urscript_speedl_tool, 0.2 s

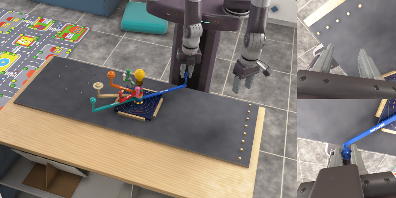R 211 1031 1327, -1 100 1, -100 -1 -10, 23. L 420 978 1182, 0 100 0, -86 0 -51, 54. Base. Camera 1156, 3 67 75, 100 -5 0

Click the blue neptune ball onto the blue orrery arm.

speedl(in_tool([0.005, -0.036, 0.008, 0.00, 0.00, 0.00]), a=5) # right
rq_move(254) # right
speedl(in_tool([0.000, 0.000, 0.000, 0.00, 0.00, 0.00]), a=5) # left
rq_move(108) # left
set_base([0.000, 0.000, 0.00])
